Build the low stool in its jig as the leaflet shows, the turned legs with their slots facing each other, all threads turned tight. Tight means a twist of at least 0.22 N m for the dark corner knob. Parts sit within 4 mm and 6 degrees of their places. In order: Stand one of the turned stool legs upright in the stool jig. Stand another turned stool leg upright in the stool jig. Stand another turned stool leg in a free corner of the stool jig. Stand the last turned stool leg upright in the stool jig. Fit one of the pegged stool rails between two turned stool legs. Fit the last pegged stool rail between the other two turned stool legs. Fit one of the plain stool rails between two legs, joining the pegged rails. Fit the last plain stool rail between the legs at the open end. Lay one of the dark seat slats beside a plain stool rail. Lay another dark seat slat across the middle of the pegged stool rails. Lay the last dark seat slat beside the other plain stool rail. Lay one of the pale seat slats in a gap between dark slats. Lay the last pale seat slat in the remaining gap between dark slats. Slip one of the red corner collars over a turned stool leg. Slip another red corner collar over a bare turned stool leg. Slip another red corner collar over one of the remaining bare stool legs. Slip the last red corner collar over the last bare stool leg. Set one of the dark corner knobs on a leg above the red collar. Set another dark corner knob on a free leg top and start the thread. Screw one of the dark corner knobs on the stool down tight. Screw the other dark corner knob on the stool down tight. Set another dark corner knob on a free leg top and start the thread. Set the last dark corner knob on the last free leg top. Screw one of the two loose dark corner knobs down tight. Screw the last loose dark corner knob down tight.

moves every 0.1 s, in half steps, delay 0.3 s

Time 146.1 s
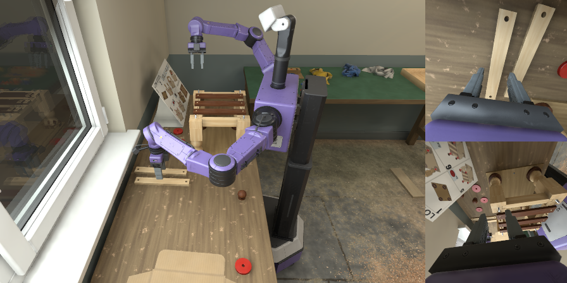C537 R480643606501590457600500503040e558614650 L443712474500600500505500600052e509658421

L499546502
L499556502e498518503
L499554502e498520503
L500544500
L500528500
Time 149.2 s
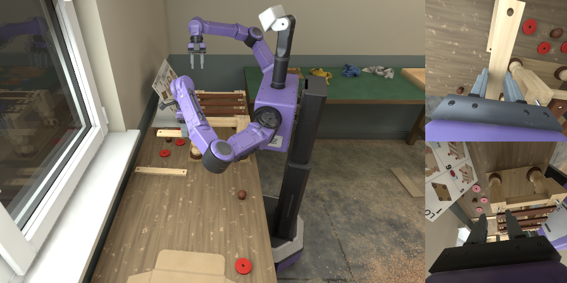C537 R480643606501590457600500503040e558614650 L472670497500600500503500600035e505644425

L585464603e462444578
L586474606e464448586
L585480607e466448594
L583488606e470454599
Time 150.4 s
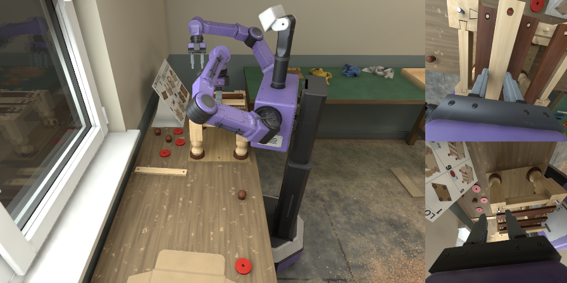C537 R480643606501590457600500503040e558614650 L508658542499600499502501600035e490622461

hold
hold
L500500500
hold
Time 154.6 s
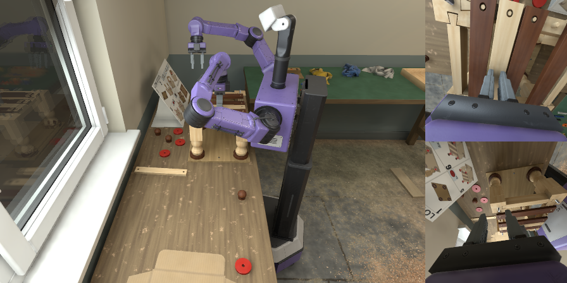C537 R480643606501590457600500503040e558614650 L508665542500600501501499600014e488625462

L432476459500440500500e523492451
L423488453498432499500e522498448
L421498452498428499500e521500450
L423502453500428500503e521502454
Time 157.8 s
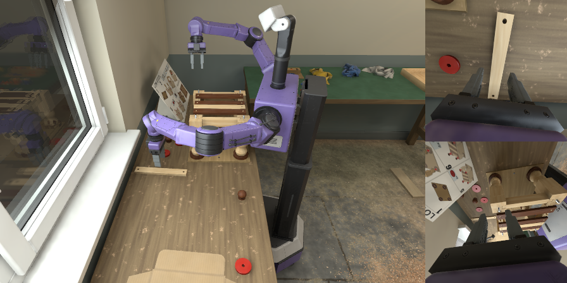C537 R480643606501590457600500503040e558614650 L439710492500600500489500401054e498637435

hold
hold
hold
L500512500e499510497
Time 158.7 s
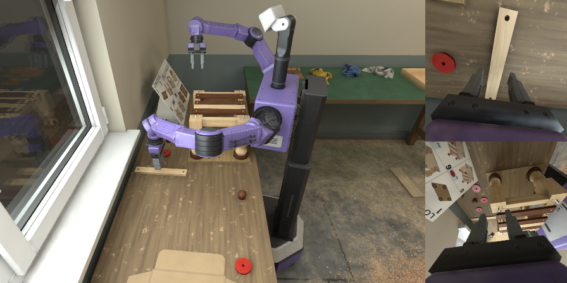C537 R480643606501590457600500503040e558614650 L438714491500600500492500400054e497639435

L500526500
hold
L500504500
L500500500500500500466
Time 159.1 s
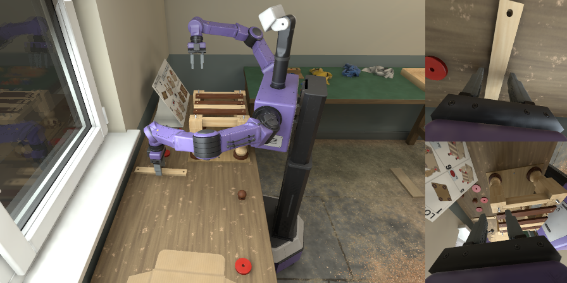C537 R480643606501590457600500503040e558614650 L439723491500600500492500400054e496641435

hold
hold
hold
hold
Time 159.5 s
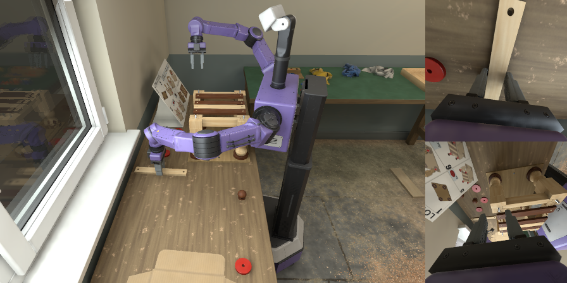C537 R480643606501590457600500503040e558614650 L439724491500600500492500400035e495642436

hold
L503478499
L504454500
L511420505e518478485
L523396509e522472483
L536382515500500500500
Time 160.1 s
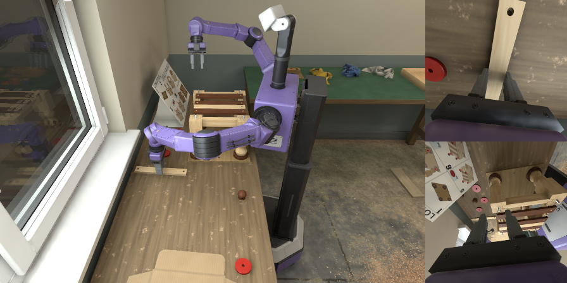C537 R480643606501590457600500503040e558614650 L439722491500600500492500400035e496642436

L549376520
L558376524
L563378527498498499500e527458490
L566380526
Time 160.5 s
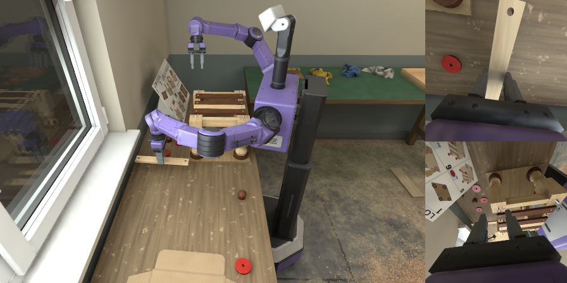C537 R480643606501590457600500503040e558614650 L443705493500600501492501400035e499637433

L568382527
L570384531
L577388535
L582394543499498497500e525446513
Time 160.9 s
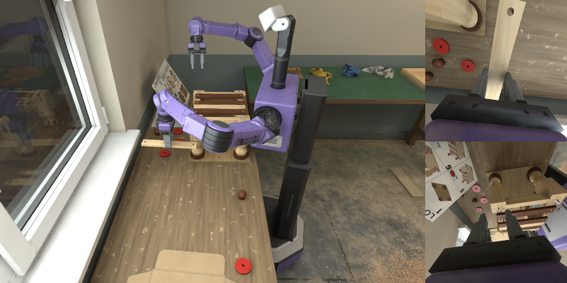C537 R480643606501590457600500503040e558614650 L453685497499600500493500400035e504630431

L589404549
L596422558
L602440567500498500500
L605462578500496500500e517446538
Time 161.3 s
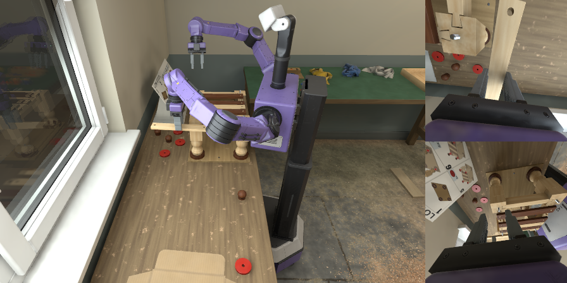C537 R480643606501590457600500503040e558614650 L465666503500600500493500400035e509621432

L606478588e509448550
L599490600e503446565
L589494608501498498500e499444579
L579494616501496498500e498446592
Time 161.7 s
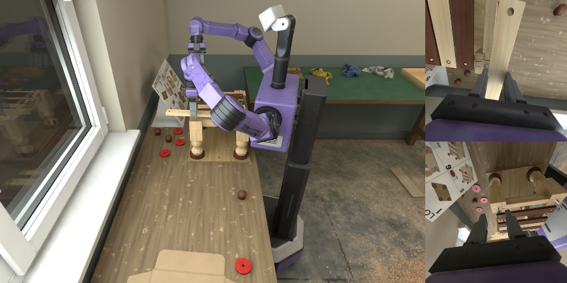C537 R480643606501590457600500503040e558614650 L482656515499600500495500400035e513611436

L572494621e498450604
L567494625e500456612
L562496626e501462618
L555506622503498499500e503472614
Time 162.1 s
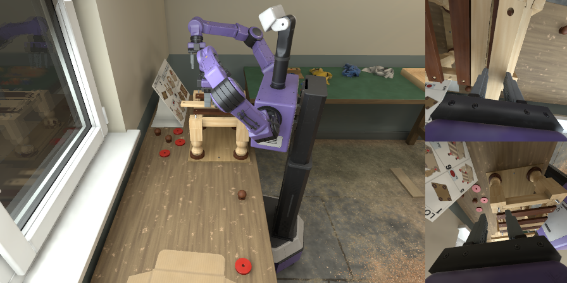C537 R480643606501590457600500503040e558614650 L496655533499600499497499400035e513602449

L549518609503498499500e502482604
L535532577e497494575
L521540546e493502547
L509532520
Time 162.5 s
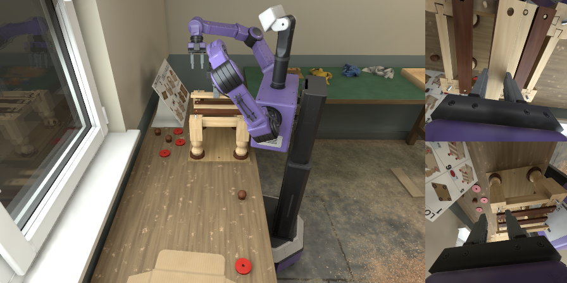C537 R480643606501590457600500503040e558614650 L506655554499600499498499400035e513595468

L503520507
L501510503
hold
hold
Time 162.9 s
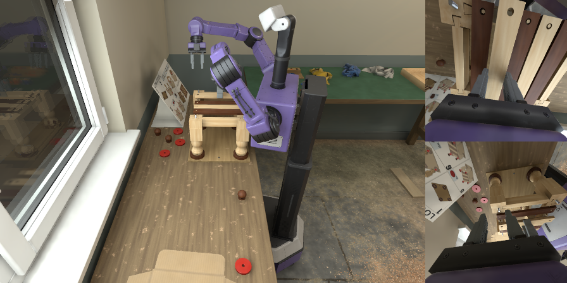C537 R480643606501590457600500503040e558614650 L509660562500600500498500400035e512594478

hold
hold
hold
hold
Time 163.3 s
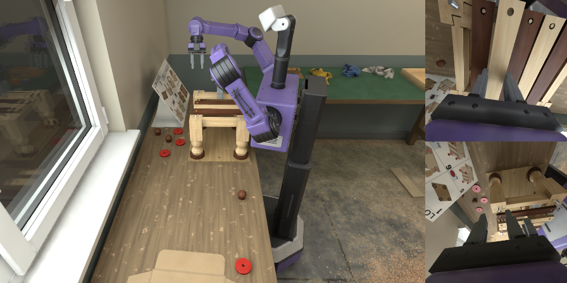C537 R480643606501590457600500503040e558614650 L509661562500600500498500400035e512595479

hold
L498506499498498499500
L498512499
L498516499
L498516499
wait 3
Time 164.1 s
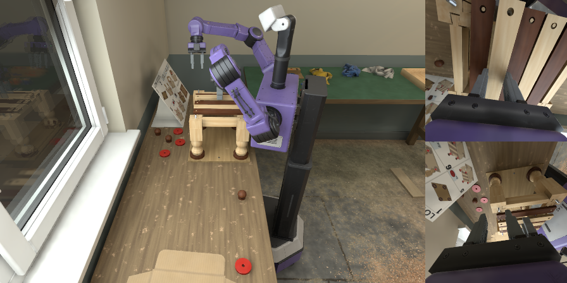C537 R480643606501590457600500503040e558614650 L509663562500600500499500400035e512595479

L500500500
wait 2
L500500500500500500510
L500500500500500500508
hold
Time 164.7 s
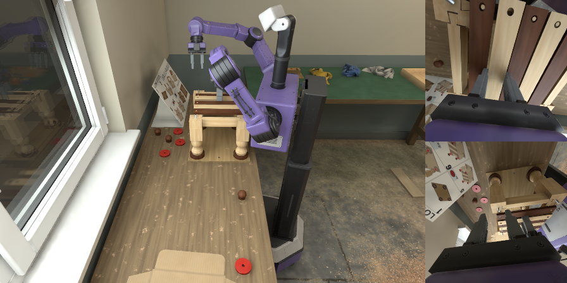C537 R480643606501590457600500503040e558614650 L509664562500600500499500400035e511595479

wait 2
L501498498
L501494498
L500490500
L500488500
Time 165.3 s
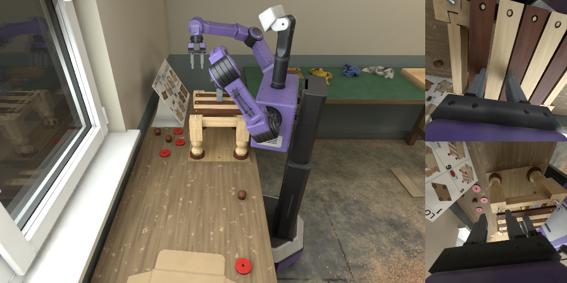C537 R480643606501590457600500503040e558614650 L509664562500600500499500400043e511595479

hold
hold
hold
L500500500500500500471
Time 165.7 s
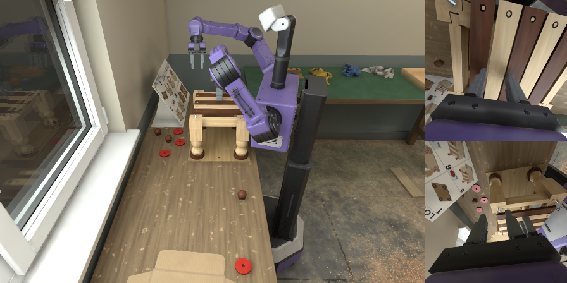C537 R480643606501590457600500503040e558614650 L509663562500600500499500400043e512595479

hold
hold
hold
L500502500
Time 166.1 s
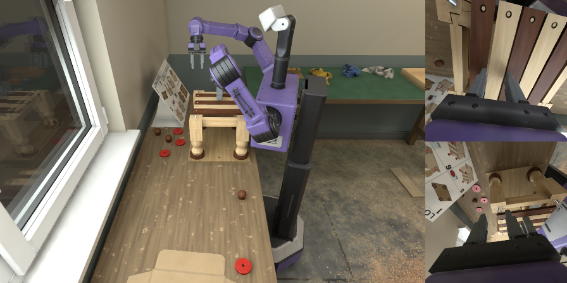C537 R480643606501590457600500503040e558614650 L509663562500600500499500400025e512595479

L500508500
L501512498
L501514498
L500510500
hold
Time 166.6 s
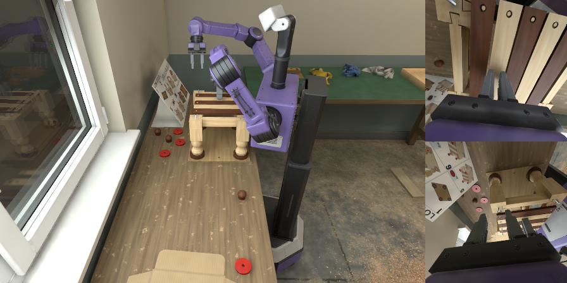C537 R480643606501590457600500503040e558614650 L509663562500600500499500400014e512595479

hold
hold
R506496509503494502500 L497484498e498502496
R513492517507488504500 L486464496498502499500e498502492
R524488531511480509500 L455450485500512500500
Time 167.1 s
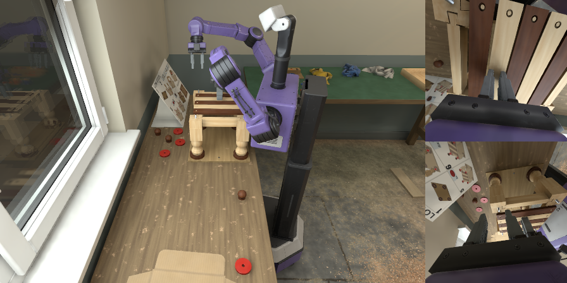C537 R480643606501590457600500503040e558614650 L509664562500600500499500400014e511595479

R529486536514476511500 L422450474500522500500
R530486535515478509500 L393464464500530500500
R523490528514482508500 L375478459500536500503e453540469
R513494517510488503500 L367490457500540500500e448548473
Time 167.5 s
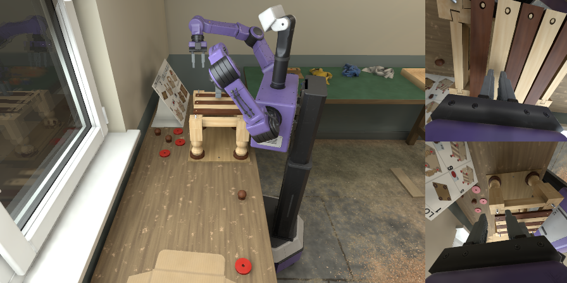C537 R482642608502591460600502509040e559613650 L506660561500600500497500400014e511595478

L364500458500540500505e448552478
L365512460500542500500e448552485
L367526464499544502513e449556492
L372544472499548502500e446564500
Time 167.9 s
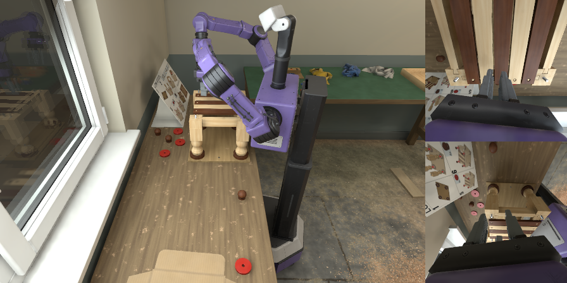C537 R486640614501594467598507520040e564612651 L487655555501600500477500403017e504601473

L381564477499550502514
L394584485500552500500
L410604490502554501508
L438620498502556501500e457584502
